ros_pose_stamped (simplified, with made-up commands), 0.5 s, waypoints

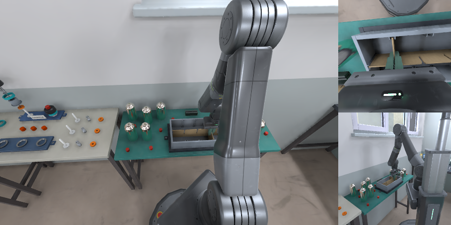R 348 247 62, 0 -1 -100, -80 61 0, 2. Base. Camera -118 61 745, 43 50 -75, 76 -65 0
pose: {position: {x: 0.3479, y: 0.2473, z: 0.0615}, orientation: {x: 0.444, y: -0.896, z: 0.002, w: 0.002}}
gripper: {position: 0.0021}
base: {forward: 0.0000, left: 0.0000, turn_left: 0.000}

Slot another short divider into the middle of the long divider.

pose: {position: {x: 0.3480, y: 0.2473, z: 0.0630}, orientation: {x: 0.444, y: -0.896, z: 0.002, w: 0.002}}
gripper: {position: 0.0221}
base: {forward: 0.0000, left: -0.0001, turn_left: 0.000}
